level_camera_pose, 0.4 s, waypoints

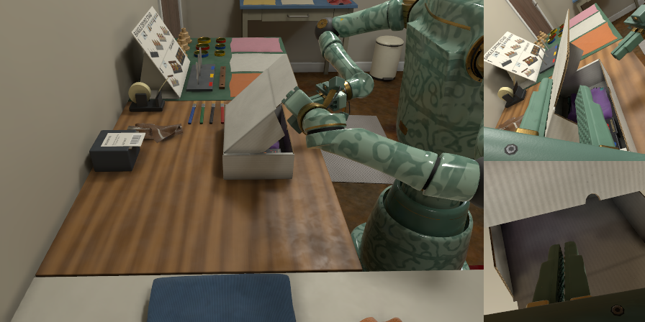R 192 523 1065, -93 17 -33, 34 1 -94, 4. L 129 391 822, -15 15 98, 70 71 -1, 26. Base. Camera 648, 0 57 82, 100 0 0
R548631516407517467534501406004 L532598455485515598570571499026 B500500500

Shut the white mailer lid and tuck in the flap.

R548631516407517467534501406007 L529600474486515598571571500022
